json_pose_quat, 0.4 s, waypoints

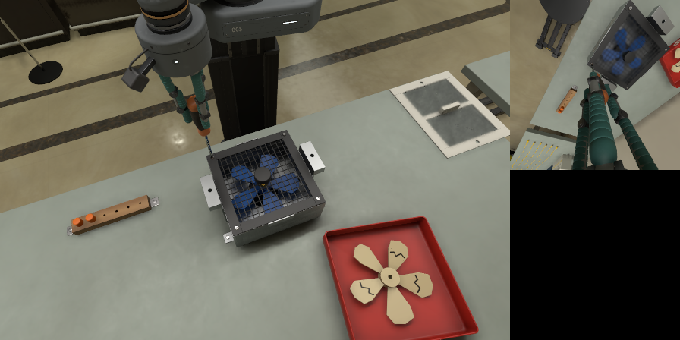R 409 -132 250, 0 0 -100, 2 100 0, 31. Base. Camera 807 -63 687, -50 4 -86, 15 99 -4
{"arm": {"position": [0.409, -0.132, 0.250], "rotation": [0.000, 0.010, 1.000, 0.000], "gripper": 0.031}, "base": [0.000, 0.000, 0.000]}

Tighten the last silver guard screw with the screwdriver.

{"arm": {"position": [0.408, -0.131, 0.252], "rotation": [0.000, -0.285, 0.959, 0.000], "gripper": 0.021}}
